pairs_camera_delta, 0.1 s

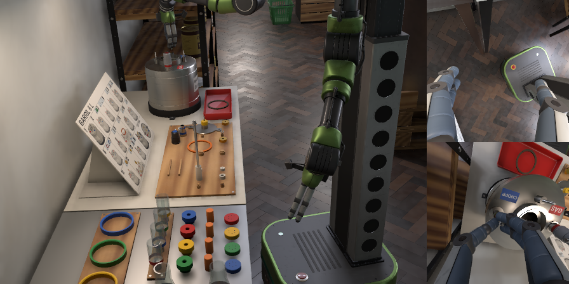R -180 -418 2113, 10 93 37, 36 31 -88, 0, tips 0 -7 146, 12 5 147, -12 10 147. L 259 169 1472, -20 74 65, 35 -56 75, 126, tips 0 75 145, 12 -74 147, -12 -74 147. Base. Camera 868, -6 -88 -47

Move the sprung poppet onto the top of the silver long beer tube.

R: position x=-1 y=-29 z=-20 rotation rx=+0.0 ry=-0.4 rz=-0.3 thumb thumb_x=+0 thumb_y=+2 thumb_z=-1 index index_x=+0 index_y=-1 index_z=-1 middle middle_x=+0 middle_y=-3 middle_z=-1 | L: position x=+0 y=+0 z=+0 rotation rx=+0.0 ry=+0.0 rz=+0.0 | base forward=+0 left=+0 turn_left=+0.0
